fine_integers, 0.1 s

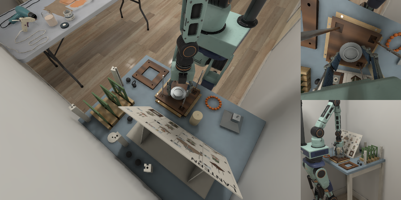R 326 48 51, 8 6 -100, -56 83 0, 77. Base. Camera 692 203 698, -33 -33 -88, -63 78 -6
32627,4840,5092,-8867,29213,473,7741,0,0,0

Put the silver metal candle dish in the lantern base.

32363,4847,4993,-8892,29214,560,6800,-7,-1,1
